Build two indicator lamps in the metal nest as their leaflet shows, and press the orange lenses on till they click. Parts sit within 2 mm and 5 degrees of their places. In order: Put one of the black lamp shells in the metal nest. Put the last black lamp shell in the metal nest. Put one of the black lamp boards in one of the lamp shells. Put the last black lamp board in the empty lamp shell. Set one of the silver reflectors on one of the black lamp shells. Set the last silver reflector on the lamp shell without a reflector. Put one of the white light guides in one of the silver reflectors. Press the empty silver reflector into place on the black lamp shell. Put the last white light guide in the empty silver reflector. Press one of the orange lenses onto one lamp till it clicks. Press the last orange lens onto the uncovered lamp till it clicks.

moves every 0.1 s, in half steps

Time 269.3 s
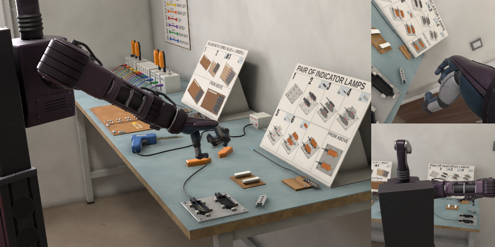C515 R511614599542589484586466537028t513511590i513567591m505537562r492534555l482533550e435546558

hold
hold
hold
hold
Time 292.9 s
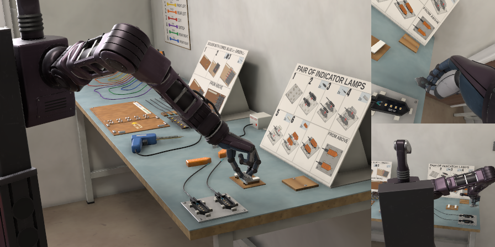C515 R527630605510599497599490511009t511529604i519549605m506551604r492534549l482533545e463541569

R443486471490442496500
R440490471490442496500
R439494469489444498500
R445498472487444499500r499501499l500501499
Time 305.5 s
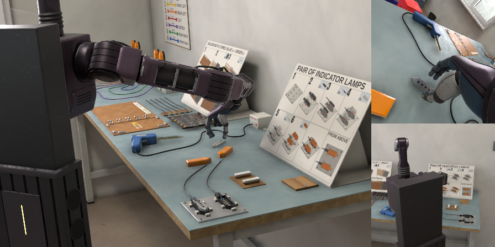C515 R516645738500600500417500556034t513516605i520563605m505563605r491534556l482533550e514587667

R499524499t500504500i500494500m500495500
R497520500t500504500i500494500m500495500
R497514500t500504500i500494500m500495500
R499510499t500504500i500494500m500495500
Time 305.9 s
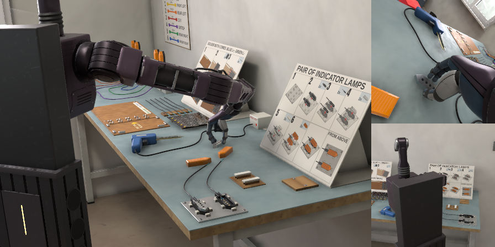C515 R516649738500600500417500556023t513521605i520556606m505557605r491534556l482533550e513589668

R499506499t500504500i500494500m500495500
Rt500505500i500494500m500495500
Rt500505500i500494500m500495500
Rt500503499i499497499m500498499
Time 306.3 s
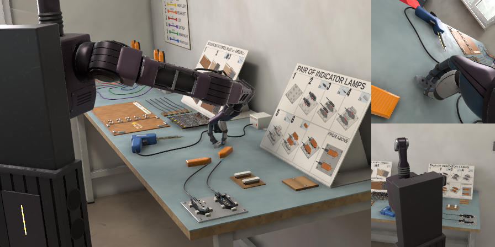C515 R516650738500600500417500556017t513523605i521551606m505553606r491534556l482533550e513589668

Rt501510497i498495498m500496498r500500498l500500499
R499496499t502517494i498492496m500493496l500500498
R499490499t502519494i498491497r500500497l501500498
R497472497t502518494i499490497m499492497l501500498
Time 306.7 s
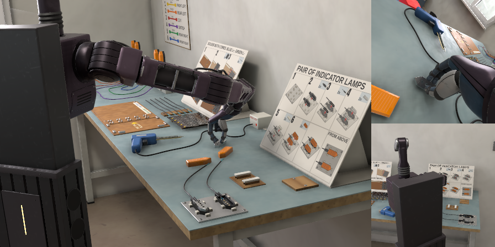C515 R516648738500600500417500556009t512528603i519548605m505550604r491534553l482533548e513589668

R497454492501498499500r500500498l501501498
R497432468507494493500t503515495m500493498r500500498
R497422441512490487500t502516495r500500498l500500498
R495434407517486481500i498493497r500500498l500500498
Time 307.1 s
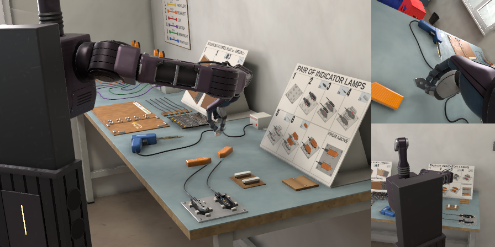C515 R516634729508599507414503552009t512527604i520547605m506549604r492534551l482534546e517581657

R493452381520482472500
R491474369515478468500r500501498l500500498
R491488366508478467500
R492496364497474468500
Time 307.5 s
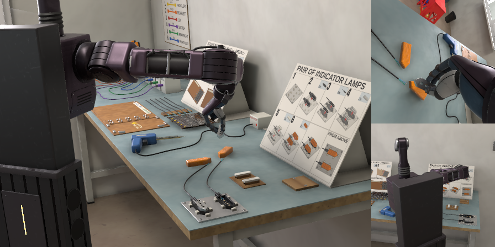C515 R516629701529594519410520539008t511527604i519546604m506549604r492535549l482534544e516566627

R494500369488472471500m499494497r500501498l500501499
R495502367479472479500
R495500370471472487500
R497500371467472492500e465450461
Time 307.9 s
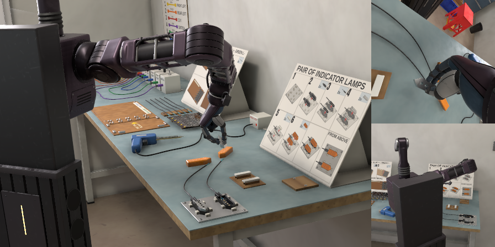C515 R515629672540591511409538514008t511527604i519546604m505549604r492536547l482535543e507550612

R498500370464472495500e464452462
R498500370466472508500e469462472
R500500368467472519500
R504500369475476528500
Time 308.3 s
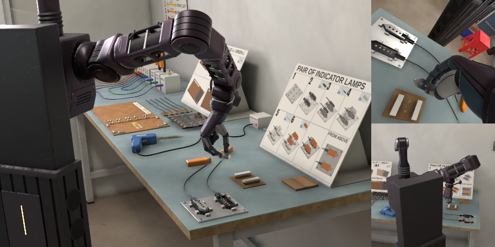C515 R515629647534594499407534490008t511527604i519546604m505549604r492536547l482535543e500540605

R502502368482480532500
R503510374492482533500e493480502
R502520384499482531500e508494512
R502534405503482527500e518510516
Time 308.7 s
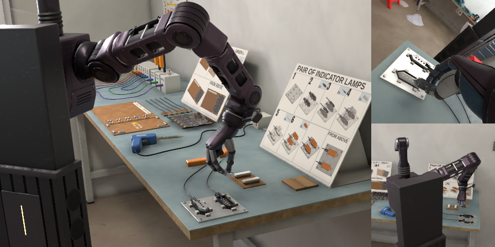C515 R515633617509600497404508473008t511527604i519546604m505549604r492536547l482535543e498536605

R503544430505486521500
R501542460504490514500
R499534483502494507500
R498520496
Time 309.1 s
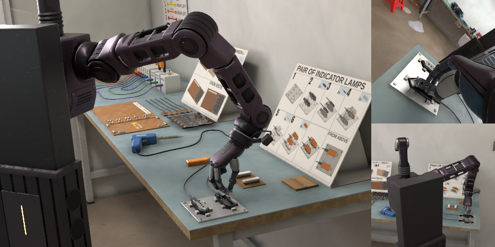C515 R515641609499600501406499467008t511527604i519546604m505549604r492536547l482535543e502542607

R499506501499498499500
hold
hold
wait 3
R499500504
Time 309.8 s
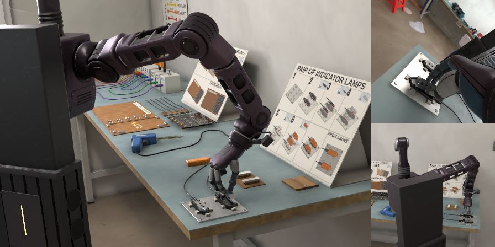C515 R515642609500600500406500466008t511527604i519546604m505549604r492536547l482535543e503543607

hold
hold
hold
R497498500501504496500
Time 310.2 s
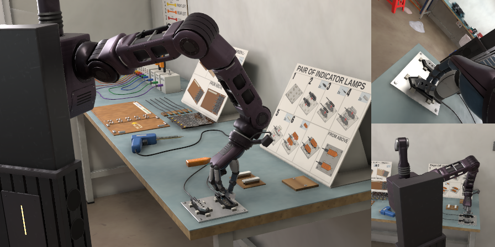C515 R515642609500600500406500466008t511527604i519546604m505549604r492536547l482535543e503543607

R494500500502510489500
R492502500503512481500
R492502500503514479500
R492502500503514479500
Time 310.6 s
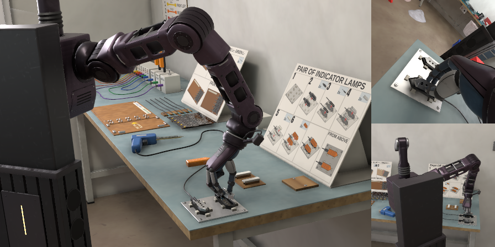C515 R515642609512599501404512474008t511527604i519546604m505549604r492536547l482535543e500539605

R493502499502514480500
R494504500502512486500
R496506502501506493500
R499508501
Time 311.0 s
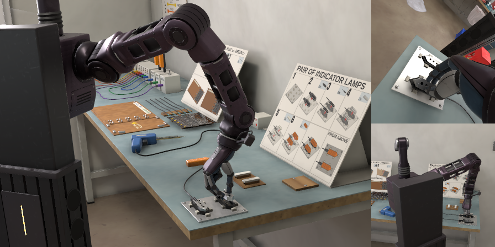C515 R514644608523597501404523482008t511527604i519546604m505549604r492536547l482535543e498537604

R499510501
R500508503
R500506503
R499506501
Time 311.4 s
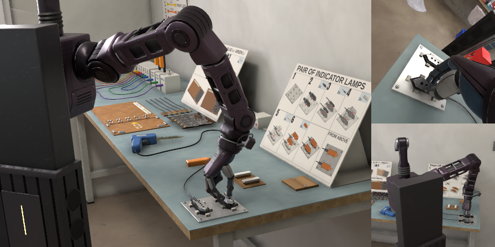C515 R514645608523597501404523482008t511527604i519546604m505549604r492536547l482535543e499538605

R497506503
R497504503
R499502501
hold
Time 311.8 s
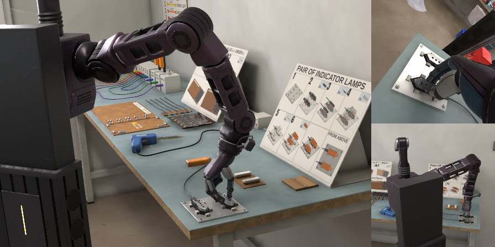C515 R514647608523597501404523482008t511527604i519546604m505549604r492536547l482535543e499539605

hold
Ri499494498r500501500
R499498501t503509497i500500499m500499499r500500501l500500501
R499496501t502497500i501510501m500508501r500499503l501499505
R499492504t501488500i501516501m500514501r500499505l500499504
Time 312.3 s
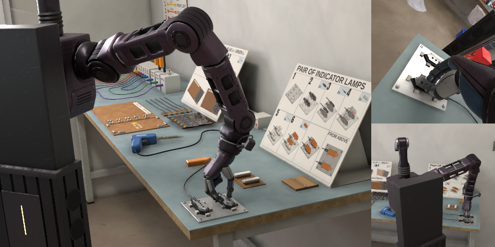C515 R514646608523597501404523482014t513527604i520552605m506554605r492535549l482534546e499539605

R499476507500502500500t500486501i500515501m500513501r500499504l500499505
R502458513500506500500
R507450528497522497500t500496500r500500502l501499502
R510452546495540493500l501500501
